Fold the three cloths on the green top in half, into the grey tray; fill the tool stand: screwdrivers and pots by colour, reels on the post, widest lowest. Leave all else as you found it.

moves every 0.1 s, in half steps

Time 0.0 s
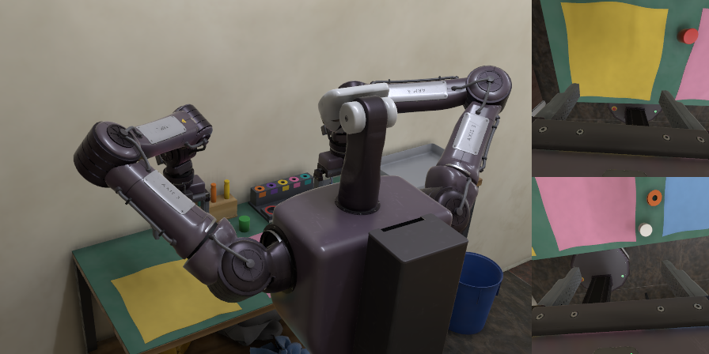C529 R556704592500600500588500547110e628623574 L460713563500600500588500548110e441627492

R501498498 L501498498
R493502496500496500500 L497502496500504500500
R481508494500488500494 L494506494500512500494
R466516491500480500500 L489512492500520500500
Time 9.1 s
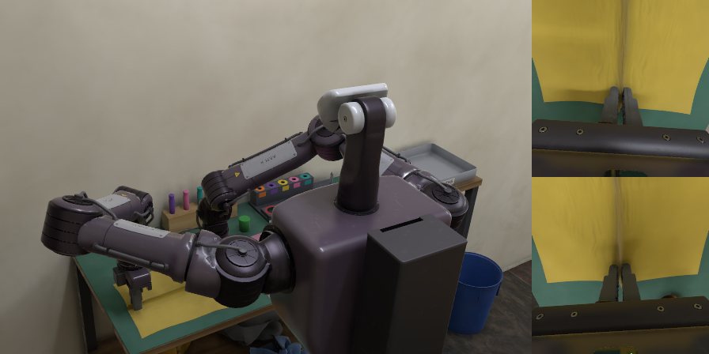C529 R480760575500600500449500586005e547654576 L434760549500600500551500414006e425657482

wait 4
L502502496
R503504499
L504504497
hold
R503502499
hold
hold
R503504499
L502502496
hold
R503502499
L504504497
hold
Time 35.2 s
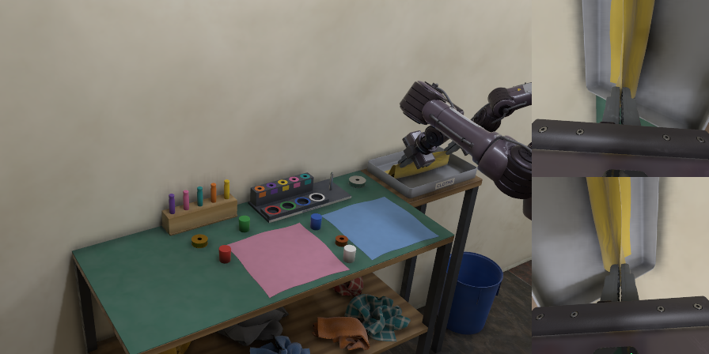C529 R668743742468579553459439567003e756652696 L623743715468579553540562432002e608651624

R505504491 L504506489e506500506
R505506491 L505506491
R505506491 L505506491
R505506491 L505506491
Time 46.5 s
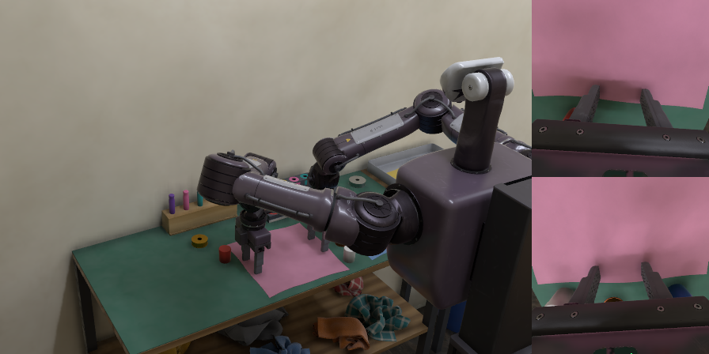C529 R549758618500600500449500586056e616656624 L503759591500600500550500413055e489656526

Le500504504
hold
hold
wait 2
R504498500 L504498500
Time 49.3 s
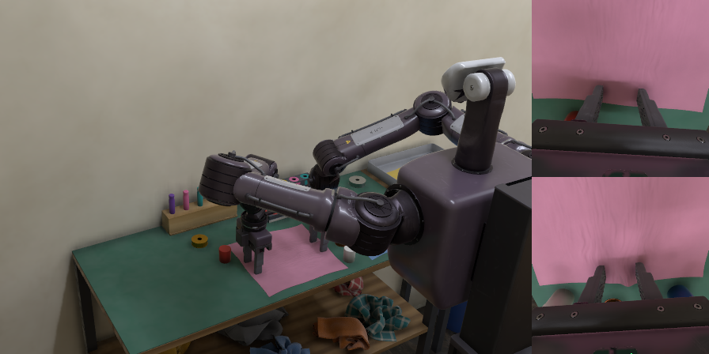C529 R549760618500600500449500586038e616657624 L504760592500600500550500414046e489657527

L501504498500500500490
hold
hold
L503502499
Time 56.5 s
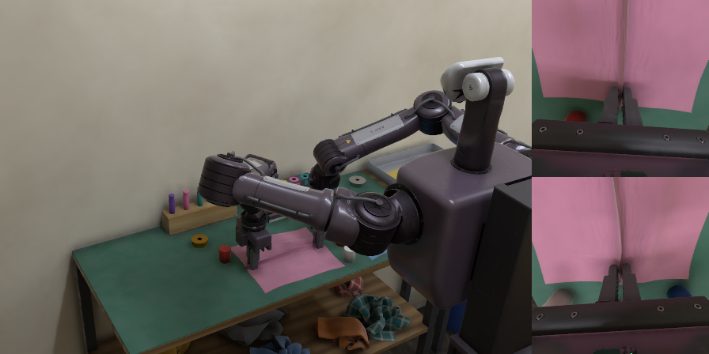C529 R549759619500600500449500586006e616657624 L503759592500600500551500414006e489657527

hold
L503496499
hold
hold
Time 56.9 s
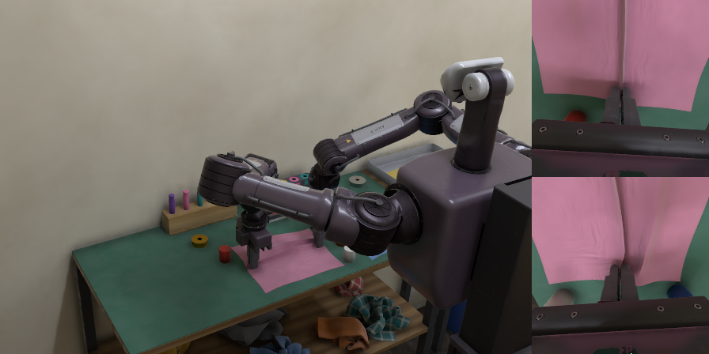C529 R549759619500600500450500586003e617657624 L504759592500600500551500414002e489657527

hold
hold
R504488500 L501488498
R504476500 L501474498
R504464497 L503462499
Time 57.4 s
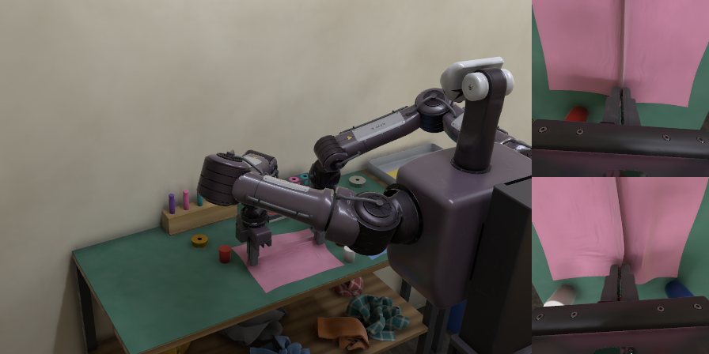C529 R549756619500600500450500586003e617656624 L503756592500600500550500414002e489656526

R504454497 L503456499
R503452499 L503452499
R503452499 L504452497
R503452499 L503452499
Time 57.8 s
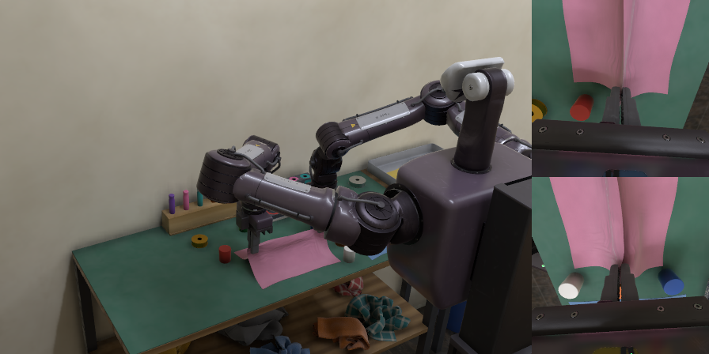C529 R549745619500600500450500586003e619650624 L504745592500600500551500414002e489652523

R503452499 L503452499
R504454497501498498500 L501452498
R503452499e500470488 L501452498e507476499
R503452499e501462485 L503454499e511466501
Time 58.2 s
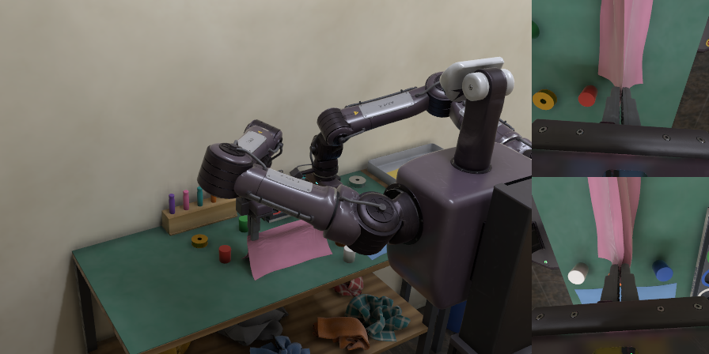C529 R549735618500600500449500586003e620644623 L503735592500600500551500414002e490648521

R504452497e503460481 L503452499e512464502
R504454500e504466484 L504452500e512470502
R508454502e506472489 L508452502e513470505
R514456508e514470492 L514454508e517466511
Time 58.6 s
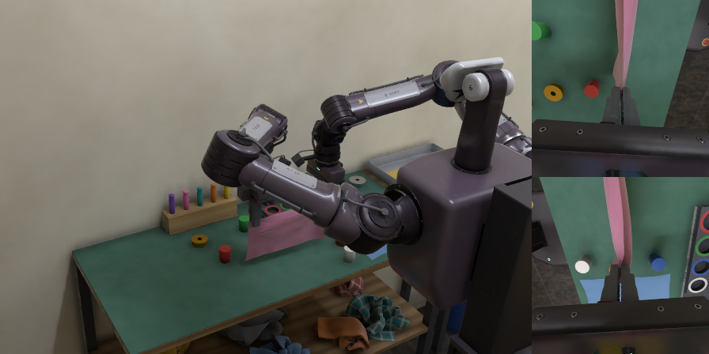C529 R550724619500600500449500586003e622636620 L504724592500600500551500414002e493641520

R522458514e519464490 L522458514e519466519
R535464524e530470498 L533464523e524464531
R544472533e538482509 L545472531e528466540
R551482537e542490514 L551480537
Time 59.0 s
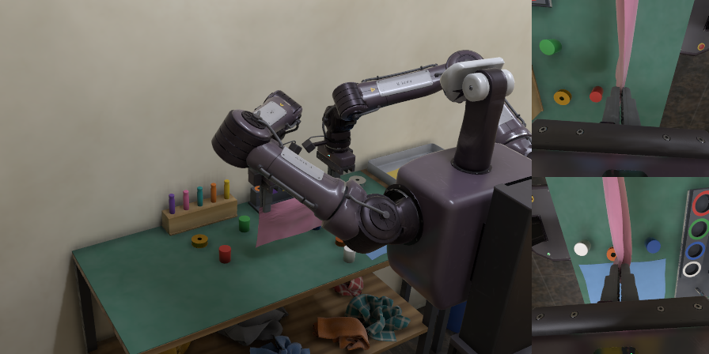C529 R557717625500600500449500586003e630629620 L512717598500600500551500414002e498633525

R552486538e542492514 L551486539
R552488538e542492514 L551488539500500500500
R551488537e542494511 L551490537
R551488537e541494509 L552490535
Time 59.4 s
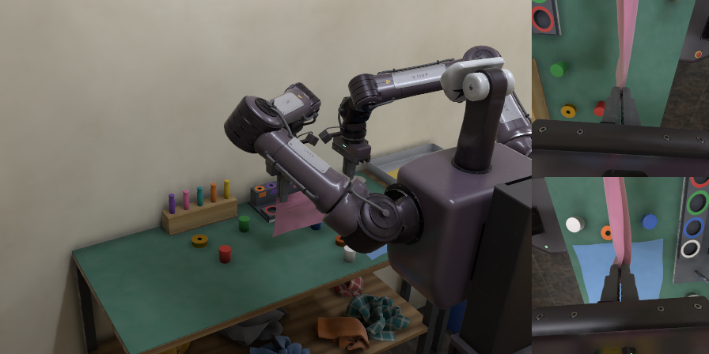C529 R568715634500600500449500586003e640627623 L523715607500600500551500414002e503630535

R552488538 L553488536e534484546
R552488538 L552488538e543476546
R552490538 L551488537e541484545
R552490538 L551488537
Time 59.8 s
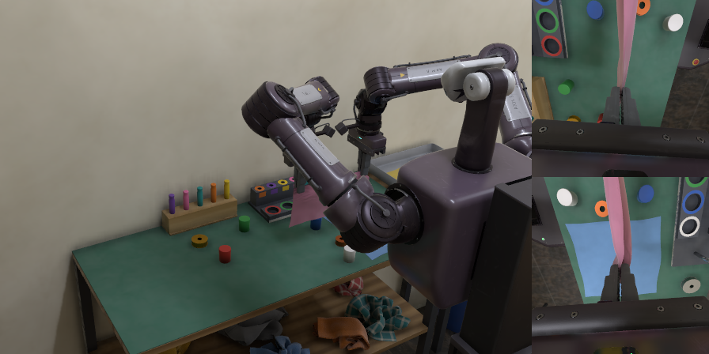C529 R578713641500600500449500586003e650626624 L533713615500600500551500414002e511626545

R549488536 L549490536
R538490527 L538492527
R524494518 L525494516
R512496507 L512496507
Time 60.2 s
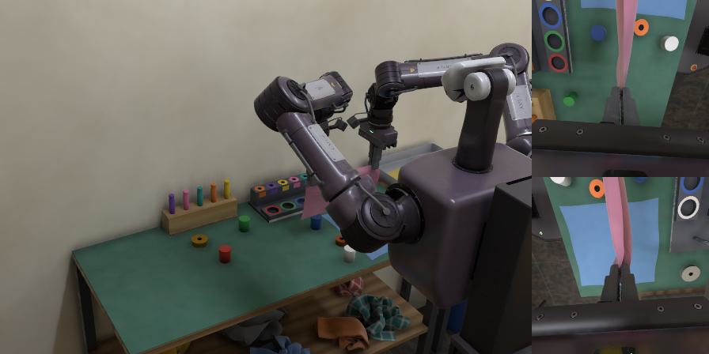C529 R587711649500600500449500586003e657625625 L542711622500600500551500414002e516626552

hold
R499498497
hold
hold
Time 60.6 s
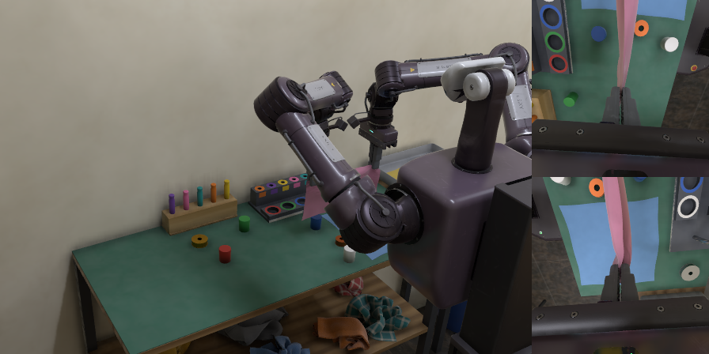C529 R587711649501600500449500586003e657625625 L541711622500600500551500414002e517626552

hold
hold
hold
hold
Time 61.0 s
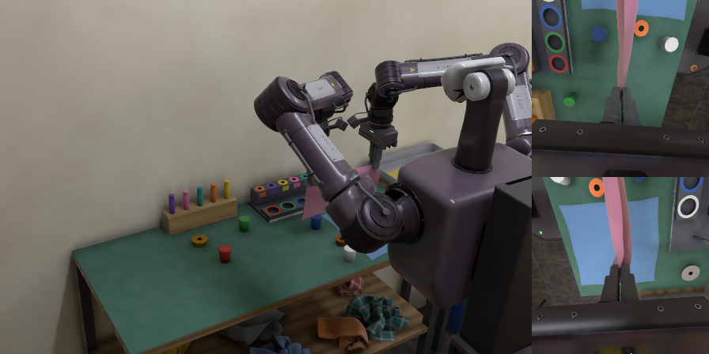C529 R587711649501600500449500586003e657625625 L541711622500600500551500414002e517626552

hold
B500499500
B500494500
B501486500
B501476500
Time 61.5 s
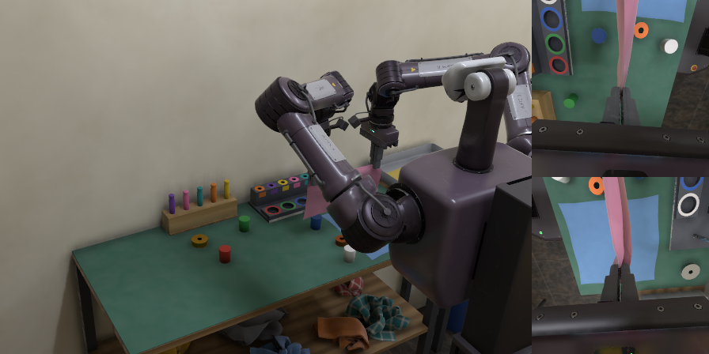C529 R588711649501600501449500586003e659625626 L543711623501600500551500414002e519626553

B502468500
L509498500 B502460500
R504500500 B503453499
B503447499
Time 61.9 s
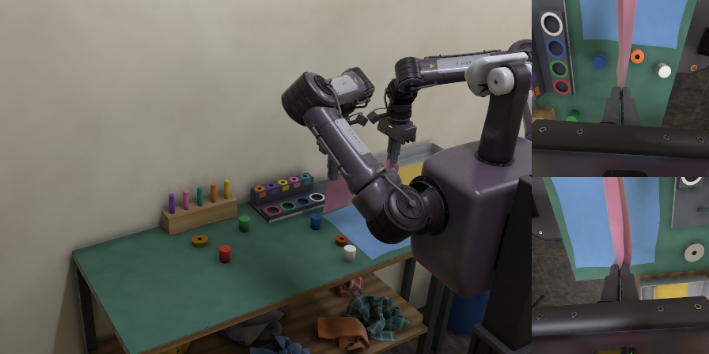C529 R604711659501600500449500586003e674625636 L559711632500600500550500414002e534626563

B504443500
B504441500
B503439500
B503439499
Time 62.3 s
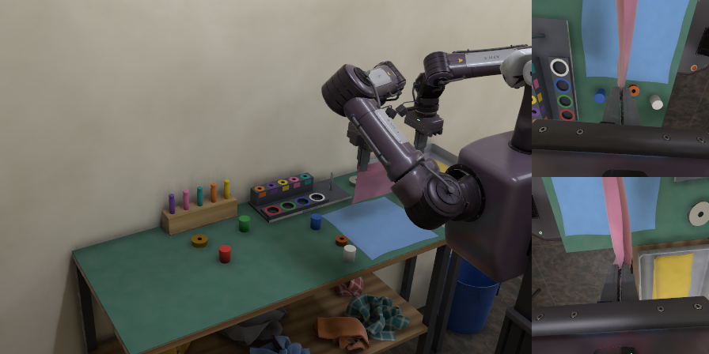C529 R626711673501600500449500586003e696625650 L581711647500600500550500414002e556626576

B503439499
B503442500
B503446500
B503451500
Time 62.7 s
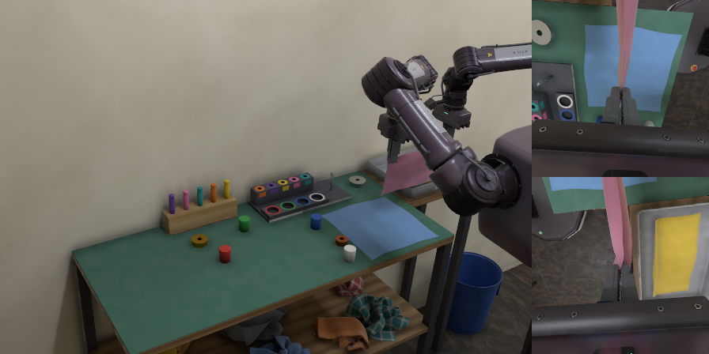C529 R650711687500600500449500586003e719625663 L604711660500600500550500414002e578626590

B503457500
B502464500
B501472499
B501481500
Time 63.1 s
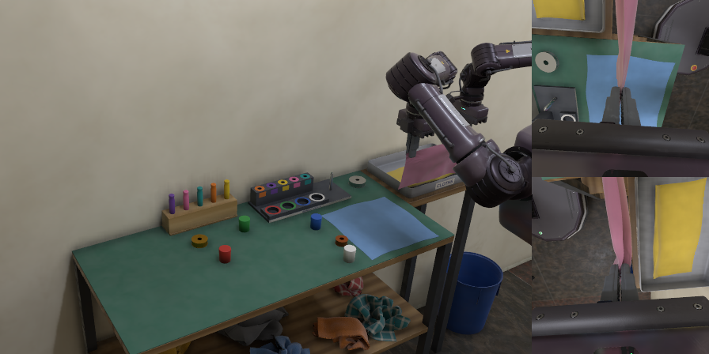C529 R664711696500600500449500586003e733625672 L618711669500600500550500414002e593626599

B501491500
hold
hold
hold
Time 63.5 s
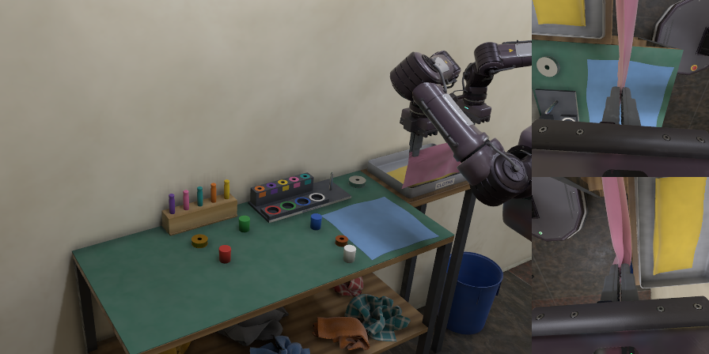C529 R665711697501600500449500586003e735625673 L619711670500600500550500414002e594626600

hold
hold
hold
hold
